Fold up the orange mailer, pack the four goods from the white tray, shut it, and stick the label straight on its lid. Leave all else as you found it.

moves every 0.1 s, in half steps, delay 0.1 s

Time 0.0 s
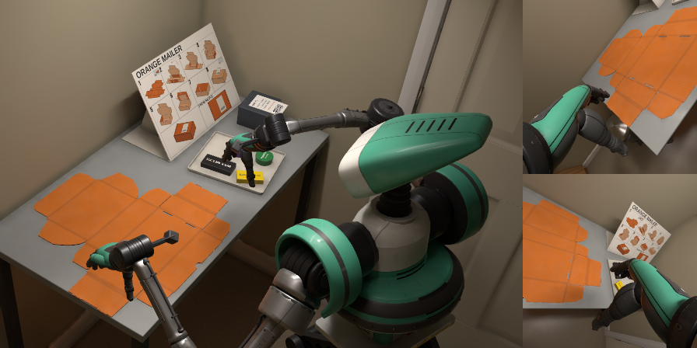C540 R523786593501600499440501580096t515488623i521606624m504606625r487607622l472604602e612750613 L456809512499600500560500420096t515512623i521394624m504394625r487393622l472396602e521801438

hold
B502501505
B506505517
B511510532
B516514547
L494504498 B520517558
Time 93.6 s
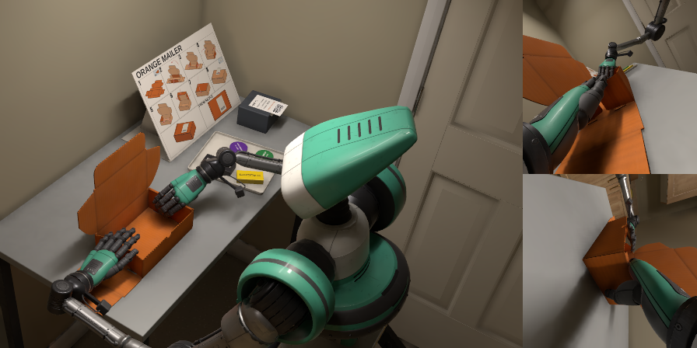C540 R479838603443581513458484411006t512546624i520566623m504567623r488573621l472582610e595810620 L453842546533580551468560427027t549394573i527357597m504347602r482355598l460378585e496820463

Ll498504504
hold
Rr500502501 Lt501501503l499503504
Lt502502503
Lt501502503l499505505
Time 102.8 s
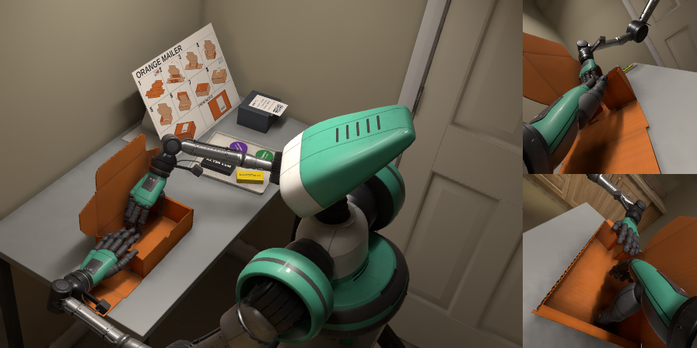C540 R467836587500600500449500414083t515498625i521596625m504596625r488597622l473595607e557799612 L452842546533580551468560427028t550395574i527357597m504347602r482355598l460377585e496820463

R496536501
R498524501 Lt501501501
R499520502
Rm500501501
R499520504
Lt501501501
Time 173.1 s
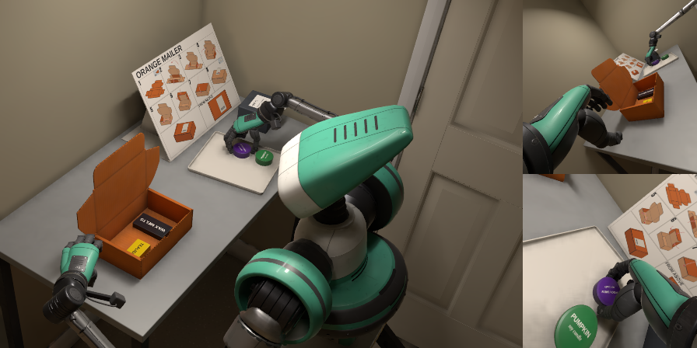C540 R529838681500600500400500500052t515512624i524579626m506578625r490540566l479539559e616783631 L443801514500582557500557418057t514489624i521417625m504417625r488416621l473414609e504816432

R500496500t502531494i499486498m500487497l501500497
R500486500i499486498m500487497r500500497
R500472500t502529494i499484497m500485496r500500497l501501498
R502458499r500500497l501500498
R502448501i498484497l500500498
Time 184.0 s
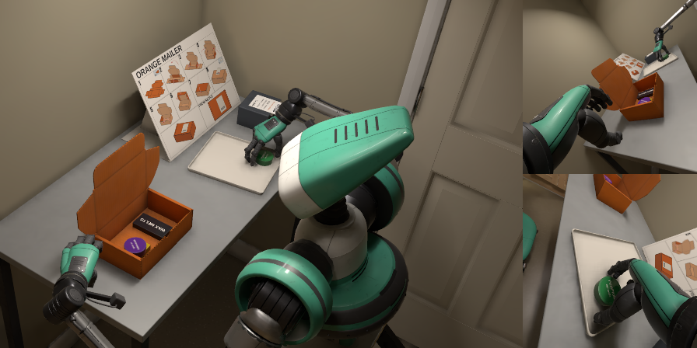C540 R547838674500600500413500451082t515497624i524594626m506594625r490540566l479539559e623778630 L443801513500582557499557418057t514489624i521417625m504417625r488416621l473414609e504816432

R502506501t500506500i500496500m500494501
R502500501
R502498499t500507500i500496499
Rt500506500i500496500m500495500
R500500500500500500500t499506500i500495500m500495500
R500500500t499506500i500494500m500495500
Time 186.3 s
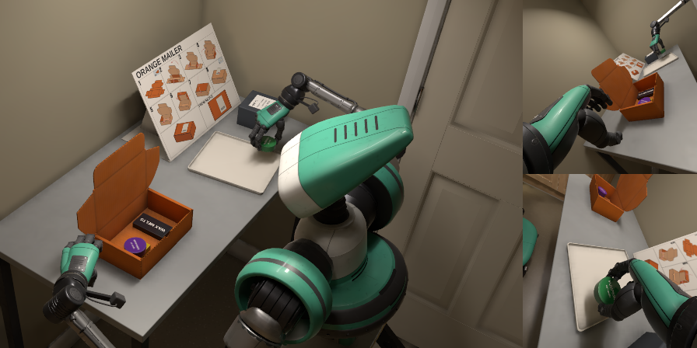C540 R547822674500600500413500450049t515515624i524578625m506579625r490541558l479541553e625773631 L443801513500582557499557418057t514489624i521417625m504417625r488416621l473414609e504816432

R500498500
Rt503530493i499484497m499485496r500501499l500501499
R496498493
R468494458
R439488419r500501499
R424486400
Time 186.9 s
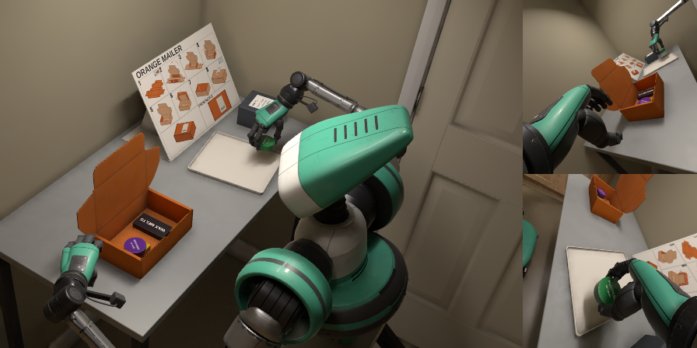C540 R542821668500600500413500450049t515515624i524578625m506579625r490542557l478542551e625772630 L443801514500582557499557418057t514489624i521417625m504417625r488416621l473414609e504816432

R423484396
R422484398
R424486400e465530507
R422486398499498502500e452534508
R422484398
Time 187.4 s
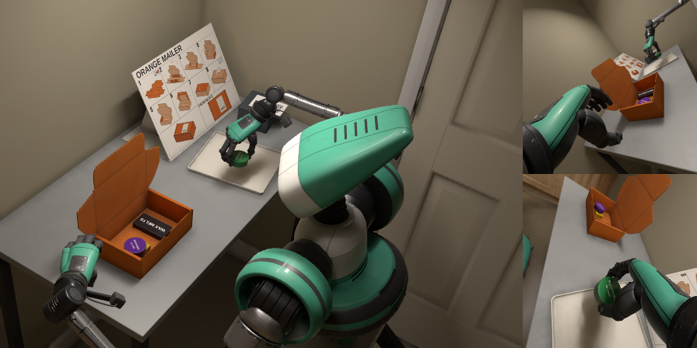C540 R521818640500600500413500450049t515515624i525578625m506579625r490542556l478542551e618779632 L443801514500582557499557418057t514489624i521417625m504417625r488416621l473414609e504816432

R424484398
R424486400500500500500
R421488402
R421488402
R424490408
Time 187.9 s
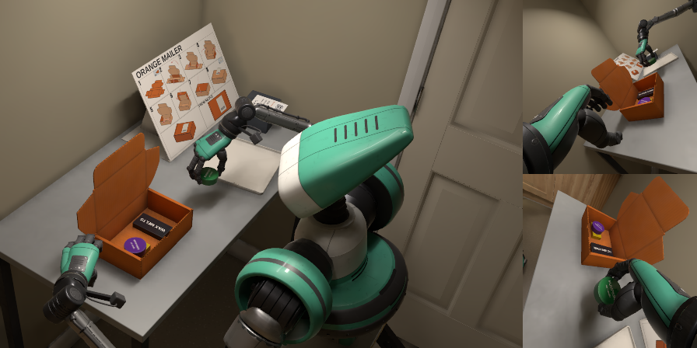C540 R499815613501600500413501450049t515515624i525578625m506578625r490542556l478542551e595790631 L443801514500582557499557418057t514489624i521417625m504417625r488416621l473414609e504816432

R425492417
R424496423e413508478
R421498424
R421498424
R428498430
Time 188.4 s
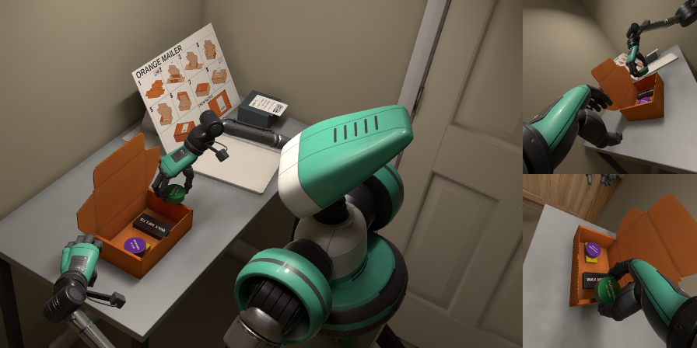C540 R478813591501600500413501450049t515515624i525578625m506578625r490542556l478542551e570793624 L443801514500582557500557418057t514489624i521417625m504417625r488416621l473414609e504816432

R455498459
hold
R501500502
hold
hold
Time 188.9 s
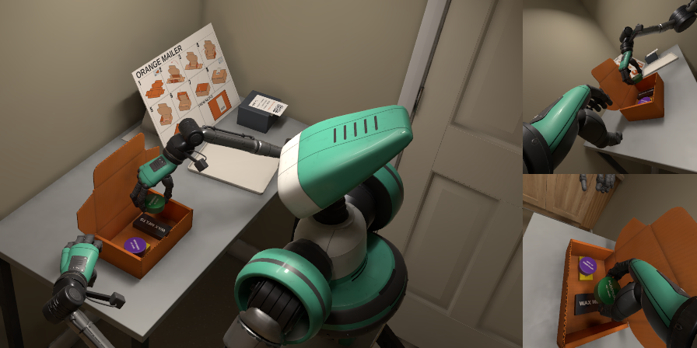C540 R470813583500600500413500450049t515515624i525578625m506578625r490542556l478542551e564793620 L443801514500582557499557418057t514489624i521417625m504417625r488416621l473414609e504816432

hold
R496528505
R493558509
R495566509
R496556507
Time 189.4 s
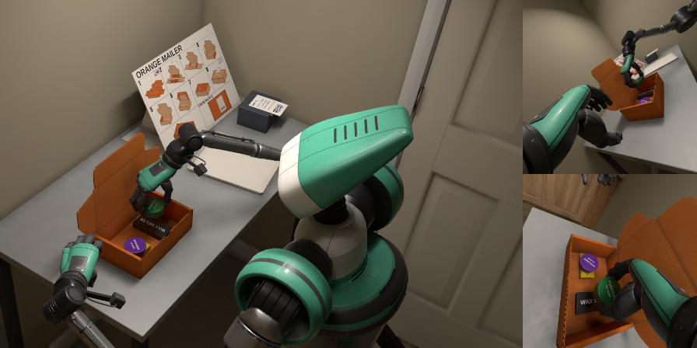C540 R469822584500600500413500450049t515515624i525578625m506578625r490542556l478542551e566796619 L443801514501582557500557418057t514489624i521417625m504417625r488416621l473414609e504816432

R497544503
R500534500
R500530500
R500528500
R500516500
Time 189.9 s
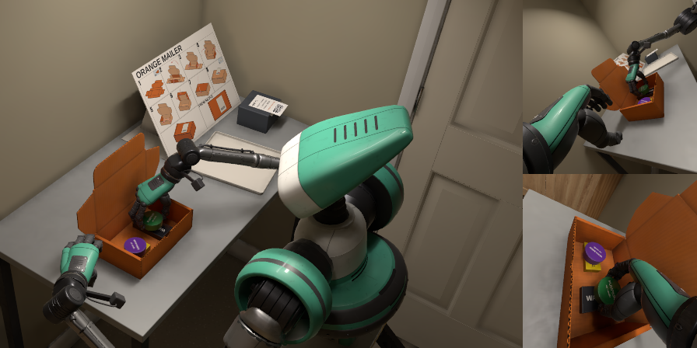C540 R468833585500600500413500450049t515515624i525578625m506578625r490542556l478542551e567800618 L443801514501582557500557418057t514489624i521417625m504417625r488416621l473414609e504816432

hold
hold
R500506500
R500508500
hold
hold
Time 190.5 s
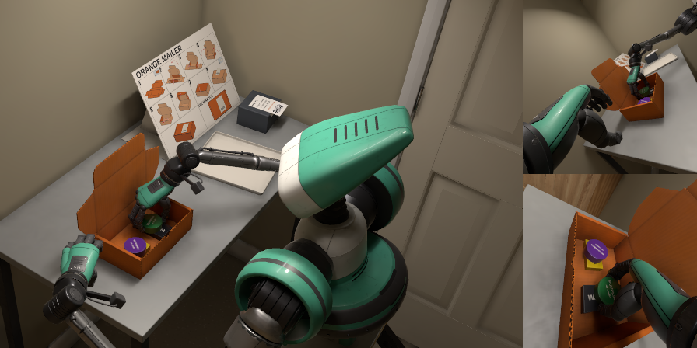C540 R468834585500600500413500450049t515515624i525578625m506578625r490542556l478542551e567800618 L443801513500582557499557418057t514489624i521417625m504417625r488416621l473414609e504816432

R500512500 L461516514515500500500t501497500i500503500m500503500r500503500l500503500
R502516501 L424530529527500499500t501495500i500505500m500505500r500505500l500505500
R500522500 L411538536531500500500i500505500r500505500l500505500
R500526500 L414538541529500500500t500495500i500505500m500505500r500505500l500505500
R502530501 L426534558521500500500t500497500i500502500m500501500r500504500
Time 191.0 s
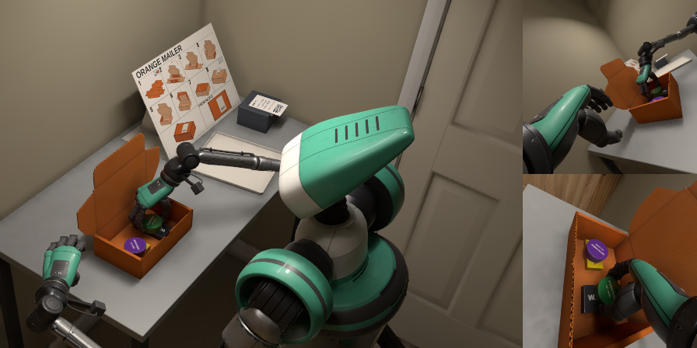C540 R468834585500600500413500450049t515514624i525577625m506578625r490542556l478542551e567800618 L428807519501570571499571430048t515485624i521422625m504421625r488421621l473419609e497818447

R501532502 L439528577512498501500t501486498i500507499m500503499
R501534502 L450526590506498502500t500501500i500501500m499500500
L460522591t500491499i500506499m500504500
L485512570t499505501i500498501m500501501
L512504545
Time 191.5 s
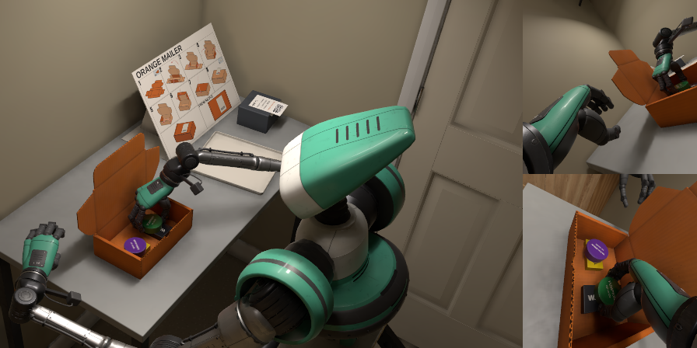C540 R468834585501600501413501450049t515514624i525577625m506578625r490542556l478542551e567800618 L415813540501564577499577436035t515477624i521428625m504425625r488424621l473422609e489814464

L526502534
L524502532i500499500
L513500520
L505502505
L513502491
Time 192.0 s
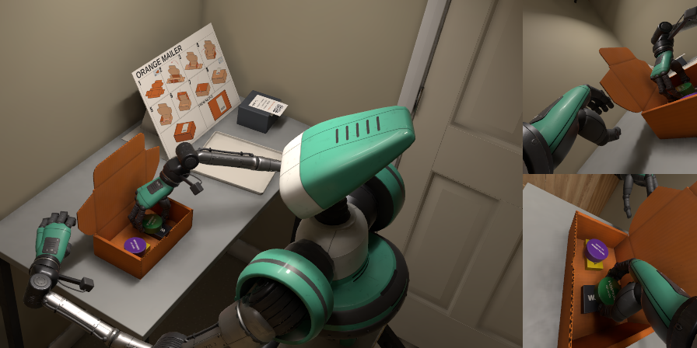C540 R468834585501600501413501450049t515514624i525577625m506578625r490542556l478542551e567800618 L421814547500564577499577436041t515481624i521425626m504425626r488424621l473422609e493817465

L526502480
L536506477
L539506480498498499500
L542508485
L540510490501498498500
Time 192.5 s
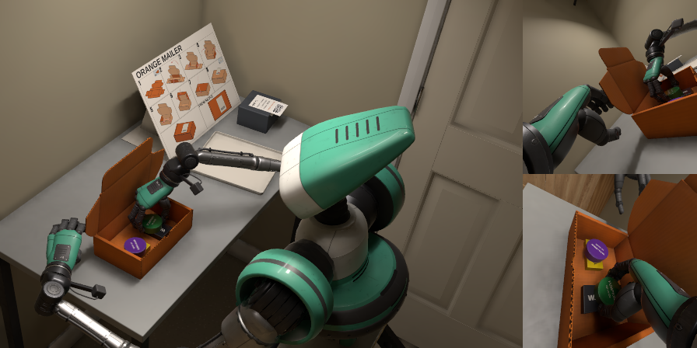C540 R468834585501600501413501450049t515514624i525577625m506578625r490542556l478542551e567800618 L430814542499565576500576435041t515481624i521425626m504425626r488424621l473422609e501824457

L524506496
L506504502
Li501501499
hold
L501502504
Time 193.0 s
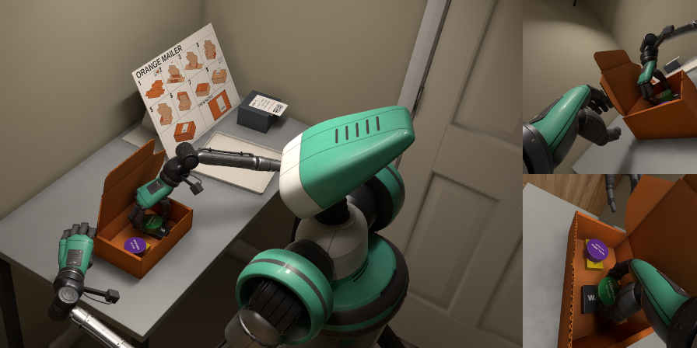C540 R468834585501600501413501450049t515514624i525577625m506578625r490542556l478542551e567800618 L435815541499564577501577436042t515481624i521424625m504425626r488424621l473422609e505826455

L518504509500498500500i501501500
L535506518500496500500e527512485
L536502529500494500500e528512489
L531498540498492499500
L522498548498488499500
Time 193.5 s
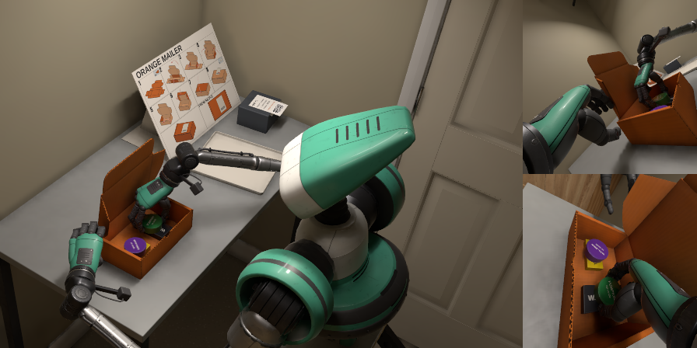C540 R468834585501600501413501450049t514514624i525577625m506578625r490542556l478542551e567800618 L441815545496564577503577436040t515481624i521427625m504425626r488424621l473422609e510828453

L514496547500484500500i501498501
L506498533500490500500i501497501
L495500509
L480502476500508500500i500496501
L462500450500516500500i500496501
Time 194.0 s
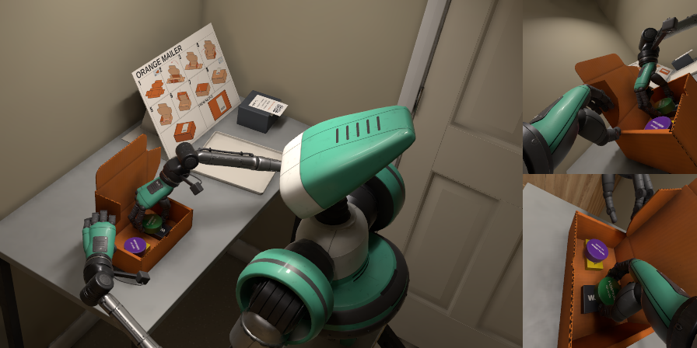C540 R468834585501600501413501450049t515514624i525577625m506578625r490542556l478542551e567800618 L444814552491564576508577436041t515481624i522427625m504425626r488424621l473422609e511829454

L454492442498516499500
L455478444494512500500i499498500
L474456445487510501500i499501499
L493442448485508500500
L501462467490504499500
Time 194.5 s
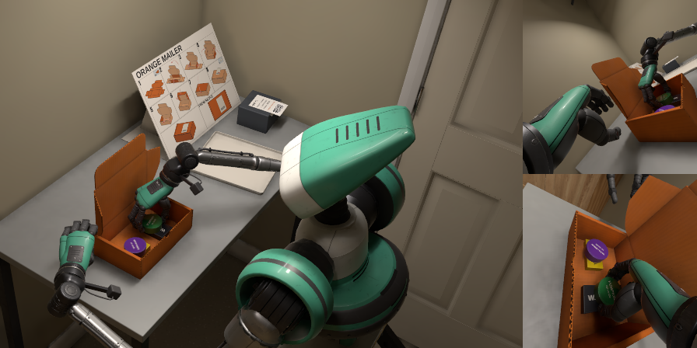C540 R468834585501600501413501450049t515514624i525577625m506578625r490542556l478542551e567800618 L435807535499568573500573432042t515481624i521424626m504425626r488424621l473422609e501821448

L500488492
hold
hold
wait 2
L495504503
L493506504
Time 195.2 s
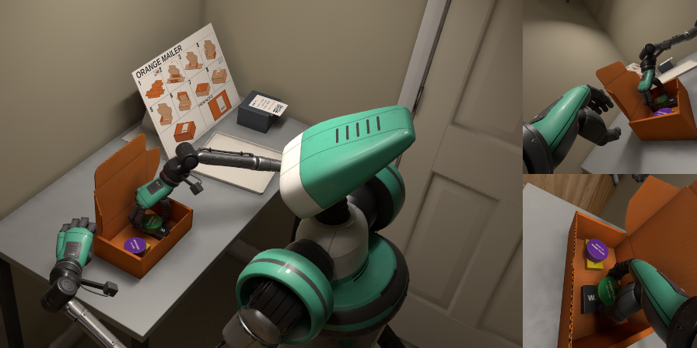C540 R468834585501600501413501450049t515514624i525577625m506578625r490542556l478542551e567800618 L436803532500570571499571430042t515481624i521425625m504425626r488424621l473422609e500820447

hold
hold
Rt502528495i498487498m500487497 L520502489494500500500
Rt501513499i499494500m500494499 L544502475485500500500
Rt500499500i500501500m500501500 L556502470484500500500
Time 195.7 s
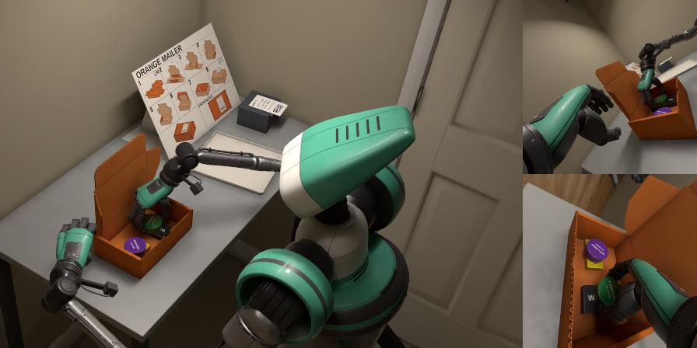C540 R468834585501600501413501450049t515514624i524577625m506578625r490542556l478542551e567800618 L439804531500573569499569427042t515481624i521425625m504425626r488424621l473422609e503821443

R501528502 L556502470484500500500
R503498503t500498500i500502500m500501500 L555502474484500498500
R503462503t500498500i500502500m500502500 L554502484484500498500
R501426502t500496500i500503500m500503500e496472513 L545500517484502500500
R506412502497502503500t501491500i500509500m500509500r500500503l500499501e494466515 L535500547484502500500
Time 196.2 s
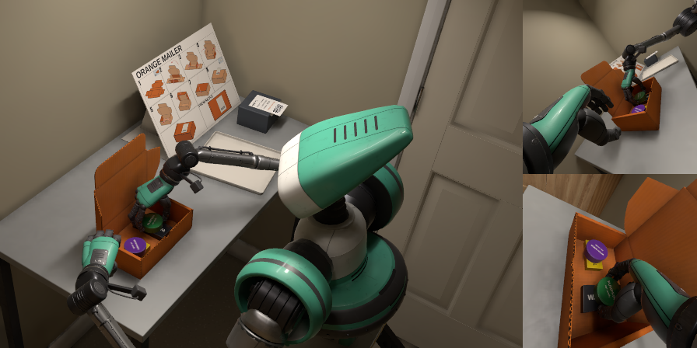C540 R468829585501600500413501450055t514511624i525581625m506581625r490542556l478542551e566797619 L454804524500582557500557418042t515481624i521425625m504425626r488424621l473422609e509819433

R516414511489510503500t501492500i499509500r500499504l501498505e509474519 L527502561485500500500
R527420522480522505500t501496500i499506500m501506500r500498507l500499504 L523504567485500500500
R540428536471532507500l500499503 L523502568485500500500
R550438543463540506500r500500504l500500502 L523502567485500500500
R552444543459542505500r500500502 L523502567487500501500
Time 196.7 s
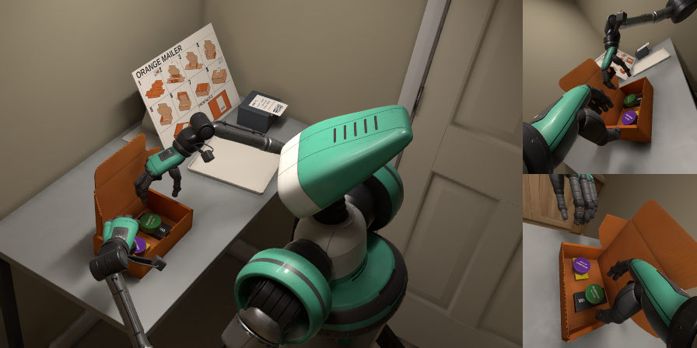C540 R475807590494598484406489469071t515504624i524589625m506589625r490540563l478540556e578794626 L461805541500590544499544410042t515481624i521425625m504425626r488424621l473422609e498816440

R550444545459542505500r500500502l500500502 L521502566487500501500
R544442545459542505500 L521504566487500501500
R533438546457540505500r500500502l500500502 L518508563487500501500
R516432548454536502500 L503524551492500500500
R501426548452532501500 L486540537496500499500
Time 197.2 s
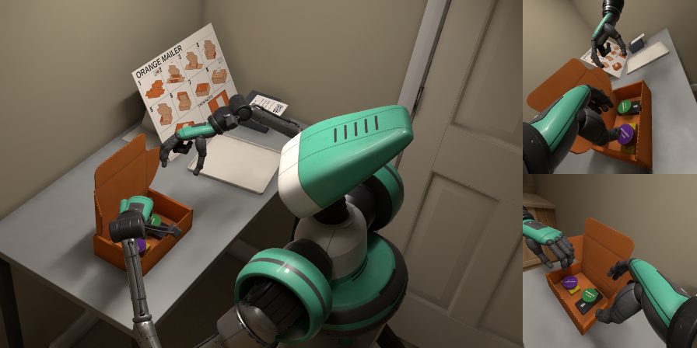C540 R486789602475585453403480514071t515504624i524589625m506589625r490540566l478540558e596792630 L467808557500595532499532405042t515481624i521425625m504425626r488424621l473422609e491814454

R489422549450528501500l501499501 L475550524
R477424547450526501500 L470550519
R456442538454522500500 L470552517
R439464527463518498500 L473550515
R423490514474514497500 L483540510
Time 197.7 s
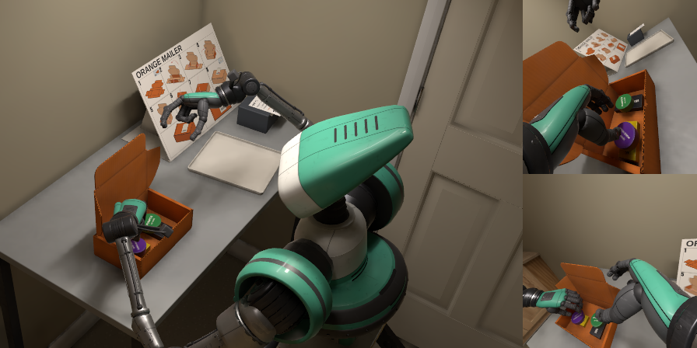C540 R478770613460557428411493544071t515504624i524589625m506589625r490540566l479539560e588791630 L460821564501595531499531405042t515481624i521425625m504425626r488424621l473422609e492816458

R424506504482510497500 L493526502
R453508497 L498520499
R484504498 L500518500
L502522501
R500504500 L502528501
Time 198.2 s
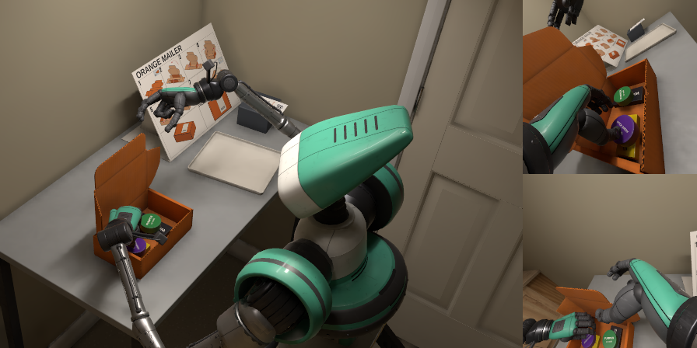C540 R466769614457550425413500550070t515504624i524589625m506589625r490540566l479539560e579791627 L458826564500595531499531405039t515479624i521425625m504425626r488424621l473422609e493817458

L499530502t500504501
hold
Lt500508502
Lt500509502
Lt500510502
Lt500511502
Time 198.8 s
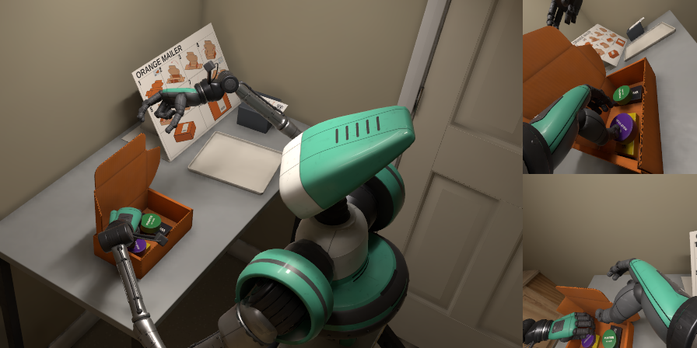C540 R466770613457550425413500550070t515504624i524589625m506589625r490540566l479539560e579792627 L458827564499595531499531405037t515477623i521425625m504425626r488424621l473422609e493817458

R495502505 Lt500512502
R493502509
Lt500513503
Lt500514503
R495504503 Lt500515502
R495504503
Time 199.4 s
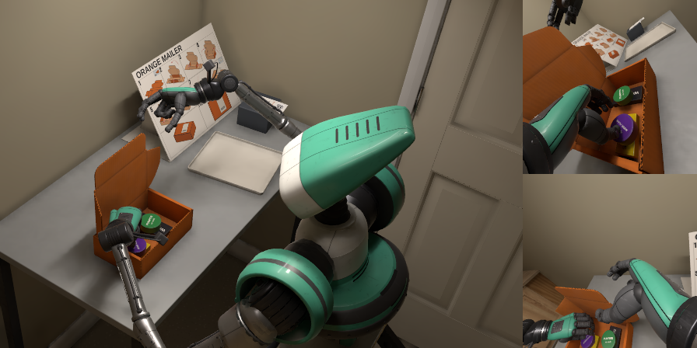C540 R466770614457550425413499550070t515504624i524589625m506589625r490540566l479539560e578791627 L458826564499595531499531405038t515478625i521425625m504425626r488424621l473422609e493817458

R494504500t500506501i500496500m500497500 Lt500516501
R491506493t500507501i500495500m500495500 Lt500516501
R489512489i500495500m500495500 Lt500517501
R485514486t500504500i500495500m500495500
R485512486i500495500m500495500e498500499 Lt500518500
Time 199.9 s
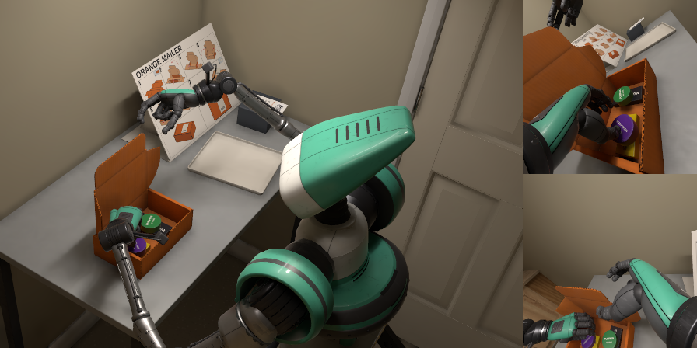C540 R465771612457550425413500550059t516510625i524584625m506585625r490540566l479539560e578793627 L458826564499595531499531405039t515478625i521425625m504425626r488424621l473422609e493817458

R485512486t499503500i500495500m500495500 Lt500519500
R487514486t499503500i500495500m500495500
R488514484t500504500i500495500m500495500 Lt500519501
R488514484t500504500i500495500m500495500 Lt500519501
R485514486t500504500i500495500m500495500 Lt500520501
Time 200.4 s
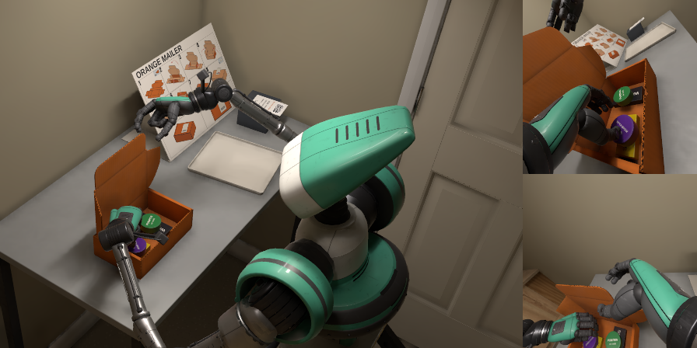C540 R462774607457550425413499550047t515515625i524576625m506577625r490540566l479539560e577793626 L458826564499595531499531405040t515479624i521425625m504425626r488424621l473422609e493817458

R485512486t500504500i500495500m500495500
Rt500505500i500495500m500495500
Rt500505500i500495500m500495500 Lt500520500
Rt500505500i500495500m500495500
Rt500505500i500495500m500495500
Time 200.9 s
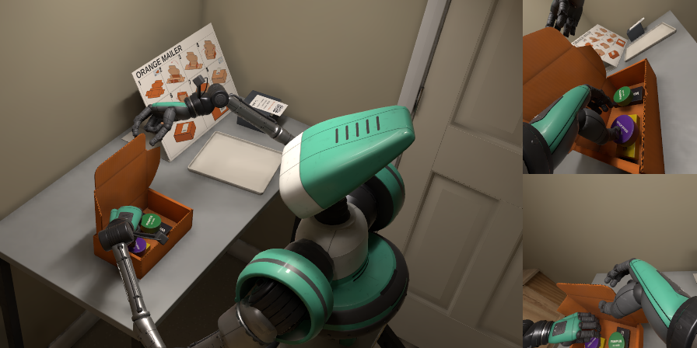C540 R460776605457550425413499550033t515521625i524569625m506569625r490540566l479539560e576794625 L458826565499595531499531405040t515480624i521425625m504425626r488424621l473422609e493817458

Rt500505500i500495500m500495500 Lt500520500
R496504501t500506500i500495500m500495500
Rt500506500i500495500m500495500
Rt500506500i500495500m500495500
Rt500505500i500495500m500495500
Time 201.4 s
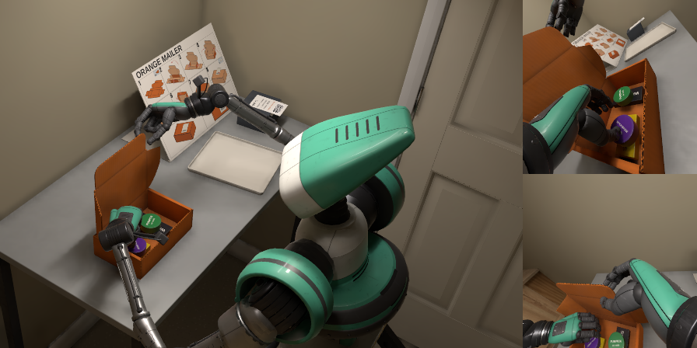C540 R460776605457550425413499550017t515529625i524561625m506561625r490540566l479539560e576794625 L458826565499595531499531405041t515480623i521425625m504425626r488424621l473422609e493817458

Rt500506500i500495500m500495500 Lt501520501
Rt500506500i500494500m500495500
Rt500506500i500494500m500495500
Rt500506500i500495500m500494500
R498502499501500502500t500506500 Lt501519501
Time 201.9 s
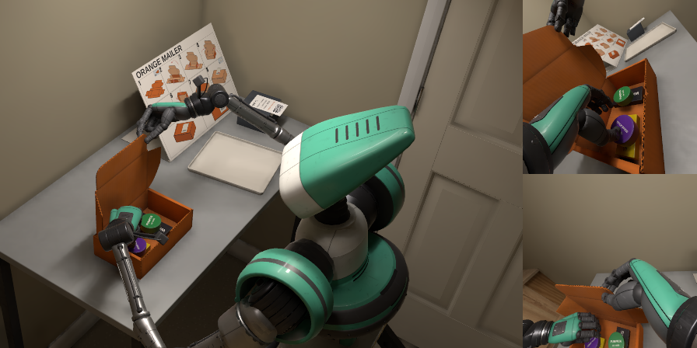C540 R460776605457550425413499550001t515537625i524553626m506554626r490540566l479539560e576794625 L458826565499595531499531405041t515480623i521425625m504425626r488424621l473422609e493817458

R505504497511500522500t500506497i499497498m500498498r500500499
R510506492520500539500t501513494i498494497m499496496r500500497l500501498
R513506489525500546500t502518492i497490496m499493495l501500497
R515508492527502547500t501517493r500500497
R515512492526500549500t501516494i497488495r500500497l501500497
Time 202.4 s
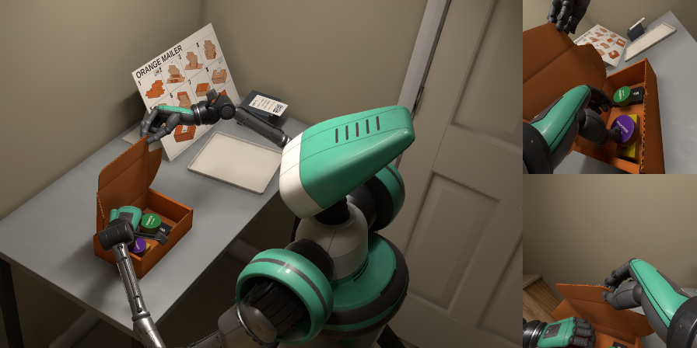C540 R463777603443547433418468547000t516540624i524554626m506552624r490540564l479539557e586803624 L458826565499595531499531405041t515480624i521425625m504425626r488424621l473422609e493817458

R513516491526498549500t500516494m500495498
R511522491527500547500m500496498r500500497l500500498
R511526491527500545500i497486494r499500497l500500498e514564448 Lt501519501
R508534492525500544500t497514495i496484494l500500498e492592411
R504540495525500544500t495513495i496484494r500501497l500501498
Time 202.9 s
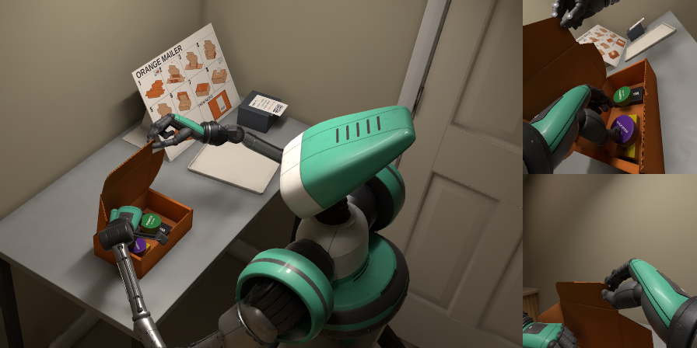C540 R467779601425533443442425533000t520542623i525558627m507550624r490540560l479539554e591818612 L458826565499595531499531405041t515480624i521425625m504425626r488424621l473422609e493817458

R499546498527502547500t493511495i496484494l500501498
R496552501527502547500t495511495i497484494m499494497r500501498
R488560505527500547500e451528416
R481560509528500547500e453504458
R478556511527500547500i497485495m499488494r500501499l500501499e449490482
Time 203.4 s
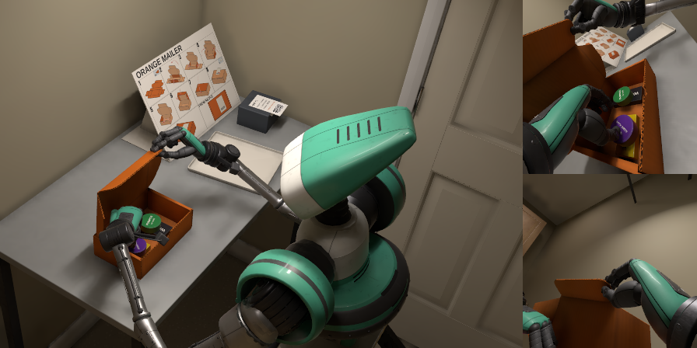C540 R468787600415511449481402511000t521546622i525559627m507557626r490541557l479540552e580831587 L458826564499595531499531405040t515480624i521425625m504425626r488424621l473422609e493817458

R478550513525500544500i497487496e442482492 Lt502519501
R481534509517500528500t498512495i497490497m499487494
R488518505506500508500i497491497r499502499l500501500
Rt500514494m498486493
Rm498485493
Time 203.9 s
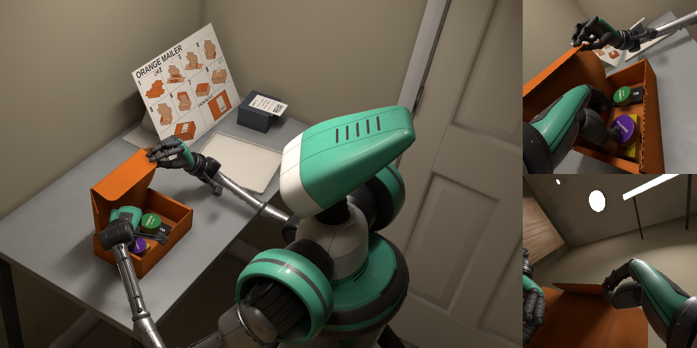C540 R466793602414495450508400496000t519543623i524556627m507558627r490543556l478542551e571828586 L458826564499595531499531405040t515480624i521425625m504425626r488424621l473422609e493817458

Rt500511495i498493497m499487494 Lt501520501
Rt500504498i499497499m500495498
Rt500499500i500501500m501500500r500499500
Rt500499500i500501500m501501500
Rt500498501i500501500m501501500
R494508500t500497500i499501499m500501499
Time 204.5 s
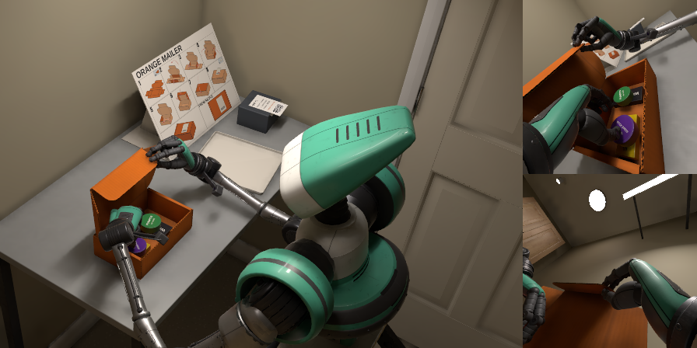C540 R466794602414495450508400496004t519542623i525560627m507562628r490542556l478542551e572828586 L458826565499595531499531405041t515480624i521425625m504425626r488424621l473422609e493817458

Rt500494500i499504499m499502498r500500501l500499501
Rt498487501i500510498m499507498r500499504
Rt497482501i499515498m499512497l500498503
Rt497483501i499515497m499513497r500498507l501498506
Ri498510497m499510497r500499505l501499504 Lt501520501
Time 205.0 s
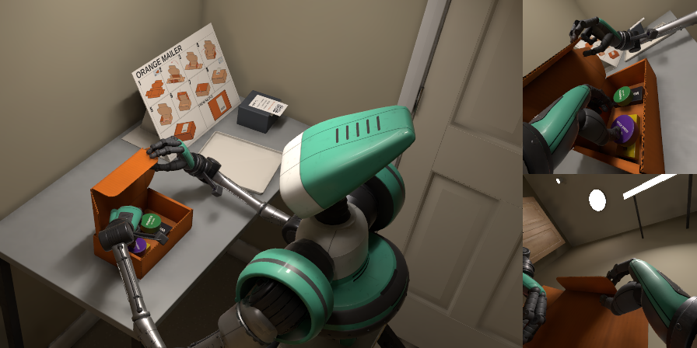C540 R466794602414496450507400496038t517524624i524578625m506576625r490541560l478540554e572828586 L458826564499595531499531405040t515480624i521425625m504425626r488424621l473422609e493817458

Rt498495500r500499505
R498502501t499498500i499499499m500499501r500500502l500500502
R506496500495500495500i499496500m501495502r500500502
R515488498491500487500i500494501
R520484495490500483500i500493501l501500501
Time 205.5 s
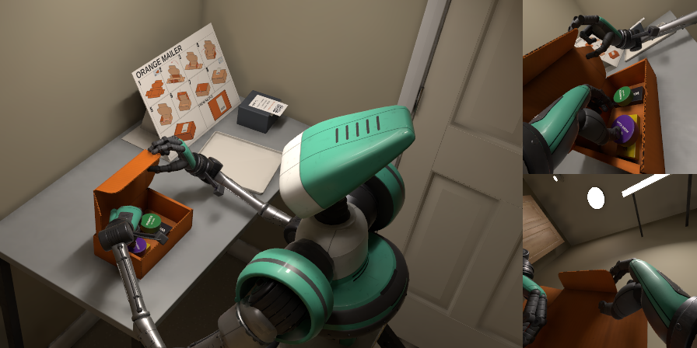C540 R467793601414498450503400499045t515519624i523581623m506577625r490540566l478539558e575830586 L458826564499595531499531405040t516480624i521425625m504425626r488424621l473422609e493817458

R522484496490498483500i500493501l501500501 Lt500521500
R519480505489498480500i500494501
R517478519486500475500l500500501
R516476531487500472500i501498501
R515478544490498470500i501501500e544478566
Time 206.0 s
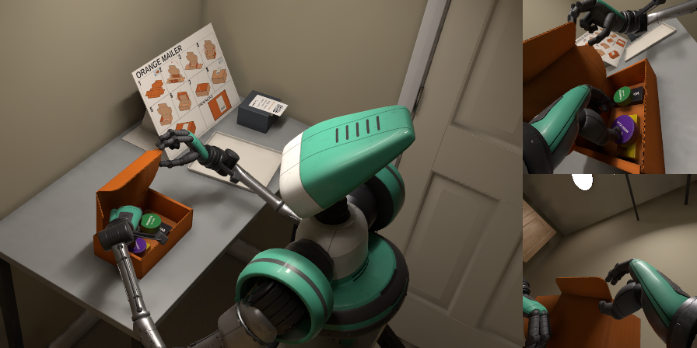C540 R474787604415511449481402510041t515519624i523573625m506576625r490540566l479539559e586830592 L458826565499595531499531405041t516480624i521425625m504425626r488424621l473422609e493817458

R512490561506496471500e534458586
R509506579528492473500e517438596
R506514591541490472500
R506518591543490472500
R501526585542492474500 Lt500520500
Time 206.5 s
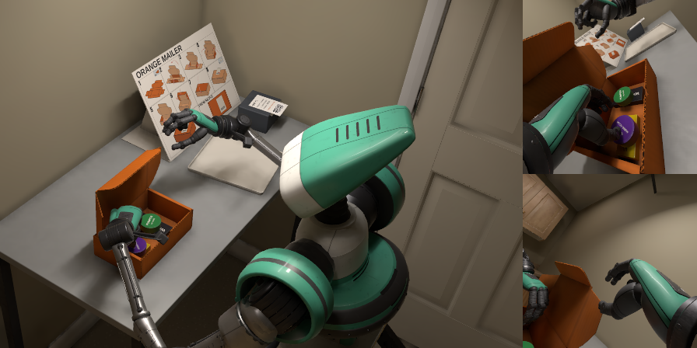C540 R478789625426545450457411485041t515519624i524575625m506575625r490540566l478539559e589814616 L458826565499595531499531405041t515481624i521425625m504425626r488424621l473422609e493817458

R496536576540492476500
R478558548526494482500
R460582516511498491500
R451594499504502495500
R452590495503502497500
